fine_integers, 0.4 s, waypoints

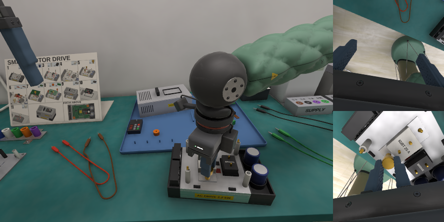R 514 115 939, 0 0 -100, 71 -71 0, 20. L 532 445 1183, 0 0 -100, 0 -100 0, 110. Camera 278 228 1251, 84 -10 -53, -16 -98 -7
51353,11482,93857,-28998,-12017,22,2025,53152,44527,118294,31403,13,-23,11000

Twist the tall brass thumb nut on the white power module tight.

51431,11476,93828,-31366,1425,31,38,53148,44530,118290,31397,11,-36,11000
